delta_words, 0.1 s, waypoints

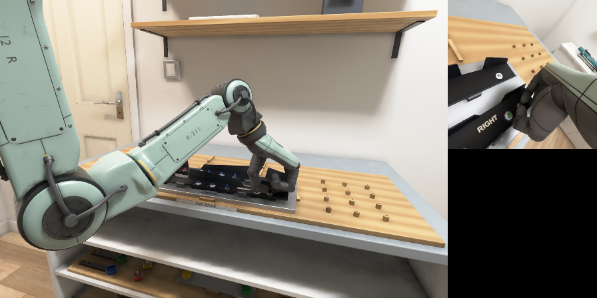R 122 274 573, -5 100 3, 98 4 17, 0, tips 23 41 129, 24 69 131, 7 52 90, -13 48 80. Base. Camera 312, 1 27 96, 100 -3 0

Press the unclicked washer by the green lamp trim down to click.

R down 8 tipaway 1t500502499i501497499m501500499r500500500 B500500500
